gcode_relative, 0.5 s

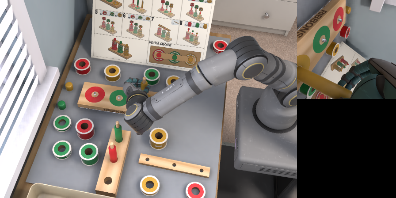R 500 24 889, -40 -75 -52, 88 -47 0, 15, tips 11 23 105, 21 51 105, 6 51 104. Base. Camera 385 718 1848, 8 -56 -83, -99 -16 2

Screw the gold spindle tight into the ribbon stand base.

G91 G1 X-0.9 Y1.0 Z0.1 A-0.4 B0.1 C9.7 S24.3
M100 (thumb) -0.7 -14.5 2.2
M100 (index) 1.2 10.0 1.0
M100 (middle) 0.5 10.3 1.5
